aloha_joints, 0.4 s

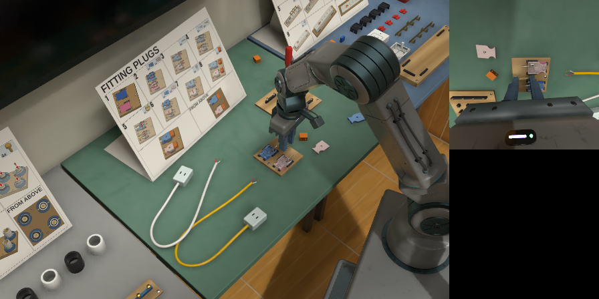R joints -15 28 -42 121 29 41 146, 452 -147 818, 1 0 -100, 23 97 0, 23. Torso joints 412. Base. Camera 147 788 1932, 30 -57 -76, -90 -44 -2
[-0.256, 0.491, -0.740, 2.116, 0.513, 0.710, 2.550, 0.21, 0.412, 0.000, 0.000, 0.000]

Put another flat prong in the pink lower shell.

[-0.267, 0.515, -0.740, 2.137, 0.551, 0.689, 2.610, 0.00, 0.412, 0.000, 0.000, 0.000]
